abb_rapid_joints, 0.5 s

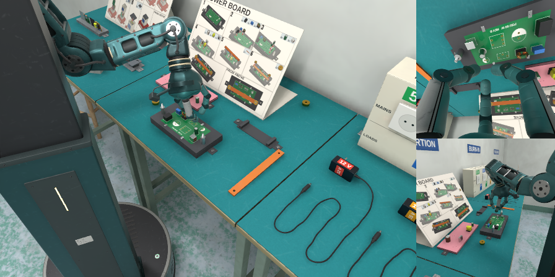R joints 98 15 90 -39 -101 -80, -44 -404 95, -3 -21 -98, 92 -38 6, 21, tips 0 -19 153, 16 9 153, -16 9 152. Torso joints 828. Base. Camera -781 -198 754, 67 -22 -71, -33 -94 -2
MoveAbsJ [97.8,15.2,89.6,-39.1,-101.4,-80.0], vmax, fine, tool0;
g_MoveTo 21.1;
Set_thumb [0.0,-18.8,152.6];
Set_index [16.3,9.4,152.9];
Set_middle [-16.4,9.4,152.2];
Set_torso [827.7];
Set_base [0.0,0.0,0.0];

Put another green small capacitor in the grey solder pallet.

MoveAbsJ [94.7,9.9,97.9,-21.2,-110.3,-29.8], vmax, fine, tool0;
Set_thumb [0.0,-18.9,152.6];
Set_index [16.6,9.3,152.8];
Set_middle [-16.4,9.7,152.2];
Set_base [-0.1,0.0,0.0];
